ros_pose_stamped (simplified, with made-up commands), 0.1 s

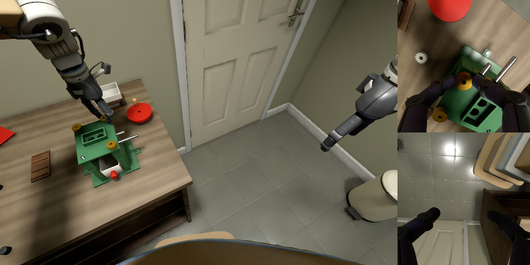R 270 -336 256, 0 0 -100, -35 94 0, 69, tips 0 -43 146, 0 42 147. L 487 229 158, 0 0 -100, -59 -81 0, 20, tips 0 19 146, 0 -18 147. Base. Camera 91 -11 571, 59 -7 -80, -13 -99 0
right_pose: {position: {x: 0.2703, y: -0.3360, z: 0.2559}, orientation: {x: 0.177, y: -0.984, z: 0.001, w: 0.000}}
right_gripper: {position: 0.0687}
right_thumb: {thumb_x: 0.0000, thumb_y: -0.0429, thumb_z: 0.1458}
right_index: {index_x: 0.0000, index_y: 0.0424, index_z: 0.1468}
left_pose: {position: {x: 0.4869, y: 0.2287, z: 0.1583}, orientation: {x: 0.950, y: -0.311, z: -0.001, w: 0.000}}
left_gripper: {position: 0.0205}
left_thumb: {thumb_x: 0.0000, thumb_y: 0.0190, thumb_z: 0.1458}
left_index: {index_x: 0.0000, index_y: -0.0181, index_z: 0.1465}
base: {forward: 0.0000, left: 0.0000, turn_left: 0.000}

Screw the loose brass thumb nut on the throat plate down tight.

right_pose: {position: {x: 0.2704, y: -0.3358, z: 0.2560}, orientation: {x: 0.177, y: -0.984, z: 0.002, w: 0.000}}
right_gripper: {position: 0.0685}
right_index: {index_x: 0.0000, index_y: 0.0421, index_z: 0.1468}
left_pose: {position: {x: 0.4868, y: 0.2289, z: 0.1582}, orientation: {x: 0.977, y: -0.211, z: -0.001, w: 0.000}}
left_gripper: {position: 0.0260}
left_thumb: {thumb_x: 0.0000, thumb_y: 0.0225, thumb_z: 0.1458}
left_index: {index_x: 0.0000, index_y: -0.0217, index_z: 0.1465}
base: {forward: 0.0001, left: -0.0001, turn_left: 0.000}
